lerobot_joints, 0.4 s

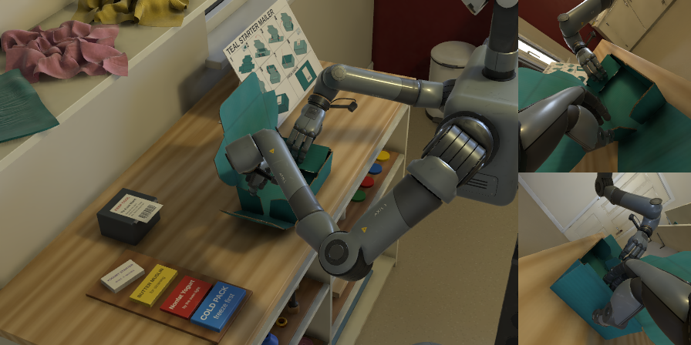R joints 20 34 -17 99 83 -73 -72, 558 -120 56, 23 28 -93, -7 96 27, 42, tips 16 18 124, 26 78 125, 6 75 124, -15 71 121. L joints 29 39 -26 104 72 -73 -52, 581 118 99, 23 -3 -97, -5 100 -4, 17, tips 17 -31 122, 25 -63 124, 6 -65 124, -14 -67 121. Torso joints 738. Base. Camera -134 1408 1248, 38 -70 -60, -89 -45 -5
{"right_j1.pos": 19.7, "right_j2.pos": 33.7, "right_j3.pos": -16.8, "right_j4.pos": 99.3, "right_j5.pos": 83.1, "right_j6.pos": -72.7, "right_j7.pos": -72.0, "right_grip.pos": 44, "right_thumb_x.pos": 16.1, "right_thumb_y.pos": 18.2, "right_thumb_z.pos": 123.8, "right_index_x.pos": 26.3, "right_index_y.pos": 77.7, "right_index_z.pos": 125.0, "right_middle_x.pos": 5.6, "right_middle_y.pos": 75.4, "right_middle_z.pos": 124.1, "right_ring_x.pos": -14.7, "right_ring_y.pos": 70.7, "right_ring_z.pos": 120.9, "left_j1.pos": 29.2, "left_j2.pos": 39.1, "left_j3.pos": -25.6, "left_j4.pos": 103.9, "left_j5.pos": 71.7, "left_j6.pos": -73.0, "left_j7.pos": -51.9, "left_grip.pos": 18, "left_thumb_x.pos": 17.4, "left_thumb_y.pos": -30.9, "left_thumb_z.pos": 122.5, "left_index_x.pos": 25.0, "left_index_y.pos": -63.4, "left_index_z.pos": 123.9, "left_middle_x.pos": 5.6, "left_middle_y.pos": -65.2, "left_middle_z.pos": 124.2, "left_ring_x.pos": -14.4, "left_ring_y.pos": -67.4, "left_ring_z.pos": 121.3, "t1.pos": 737.8, "forward.pos": 0.0, "left.pos": 0.0, "turn_left.pos": 0.0}

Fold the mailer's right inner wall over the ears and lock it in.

{"right_j1.pos": 19.8, "right_j2.pos": 33.7, "right_j3.pos": -16.8, "right_j4.pos": 99.2, "right_j5.pos": 83.2, "right_j6.pos": -72.7, "right_j7.pos": -72.1, "right_grip.pos": 41, "right_thumb_x.pos": 16.1, "right_thumb_y.pos": 20.2, "right_thumb_z.pos": 123.5, "right_index_x.pos": 26.4, "right_index_y.pos": 75.7, "right_index_z.pos": 124.7, "right_middle_x.pos": 5.6, "right_middle_y.pos": 75.4, "right_middle_z.pos": 124.1, "right_ring_x.pos": -14.9, "right_ring_y.pos": 71.3, "right_ring_z.pos": 120.9, "left_j1.pos": 28.3, "left_j2.pos": 37.5, "left_j3.pos": -27.5, "left_j4.pos": 99.9, "left_j5.pos": 71.1, "left_j6.pos": -70.4, "left_j7.pos": -56.1, "left_grip.pos": 14, "left_thumb_x.pos": 16.9, "left_thumb_y.pos": -31.9, "left_thumb_z.pos": 123.2, "left_index_x.pos": 25.1, "left_index_y.pos": -61.8, "left_index_z.pos": 124.2, "left_middle_x.pos": 5.6, "left_middle_y.pos": -62.4, "left_middle_z.pos": 124.2, "left_ring_x.pos": -13.3, "left_ring_y.pos": -60.8, "left_ring_z.pos": 121.3, "t1.pos": 737.9, "forward.pos": 0.0, "left.pos": 0.0, "turn_left.pos": 0.0}
